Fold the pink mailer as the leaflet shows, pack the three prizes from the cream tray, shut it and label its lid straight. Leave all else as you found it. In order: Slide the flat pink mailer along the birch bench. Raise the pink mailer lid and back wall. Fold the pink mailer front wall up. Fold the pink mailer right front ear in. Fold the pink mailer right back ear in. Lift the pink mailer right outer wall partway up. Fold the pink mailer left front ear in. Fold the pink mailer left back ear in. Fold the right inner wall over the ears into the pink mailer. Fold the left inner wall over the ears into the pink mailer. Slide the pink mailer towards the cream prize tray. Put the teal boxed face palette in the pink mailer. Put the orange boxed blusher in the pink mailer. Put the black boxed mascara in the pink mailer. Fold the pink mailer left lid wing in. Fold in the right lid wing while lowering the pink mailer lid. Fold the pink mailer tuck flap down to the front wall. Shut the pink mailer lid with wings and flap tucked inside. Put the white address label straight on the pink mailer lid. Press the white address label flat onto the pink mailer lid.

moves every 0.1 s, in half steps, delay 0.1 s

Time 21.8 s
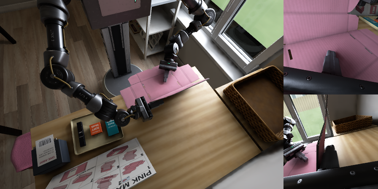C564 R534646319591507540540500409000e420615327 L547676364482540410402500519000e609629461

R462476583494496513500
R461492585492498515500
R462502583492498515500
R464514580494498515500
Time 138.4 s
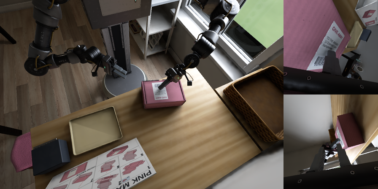C564 R487644352586514451487599507030e368642365 L534660342434564460446423467000e611597421

L493488531
L497500538
L498514526
L501516510
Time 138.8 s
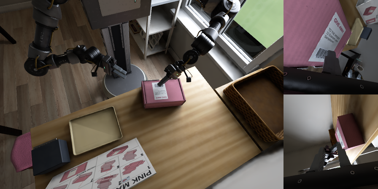C564 R486643352586514451487599507030e368642365 L533658347435564460445423466000e613596425

L506492501
L518464501500500500510
L540452504500500500508
L559454509500500500514
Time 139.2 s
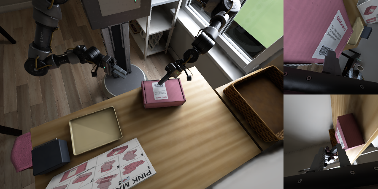C564 R486644352586514451487599507030e368643365 L534657349435564460445423466000e614596427

L579462509
L591470511500500500517e525466548
L596474510e522464544
L595476512500500500508
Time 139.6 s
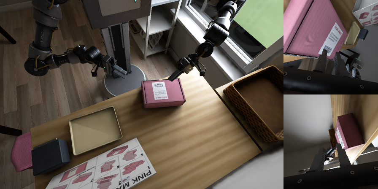C564 R486644352586514451487599507030e368643365 L550648351435564460445423467023e620588435

L595476512
L597476512500500500509
L596474510
L590476509
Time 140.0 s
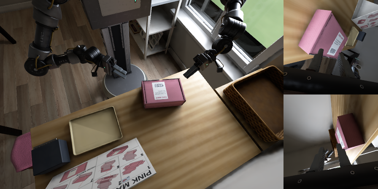C564 R486643352586514451487599507030e368643365 L570643353435564459446423467040e623583443

L556486506
hold
L500500500
hold
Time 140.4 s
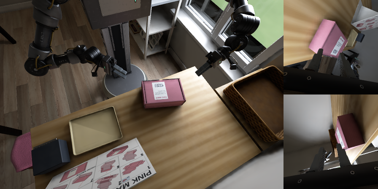C564 R486643352586514451487599507030e368643365 L582640355435564459446423467040e624580446

hold
hold
hold
hold
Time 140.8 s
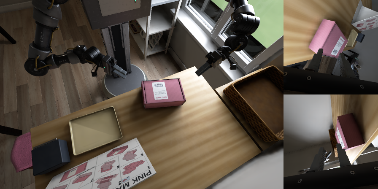C564 R486643352586514451487599507030e368643365 L582640355435564459446423467040e624580446

hold
hold
hold
hold
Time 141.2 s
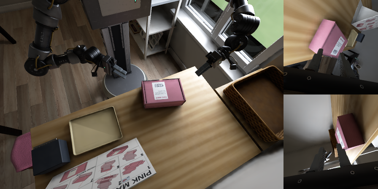C564 R486643352586514451487599507030e368643365 L582640354435564459445423467040e624580446

done
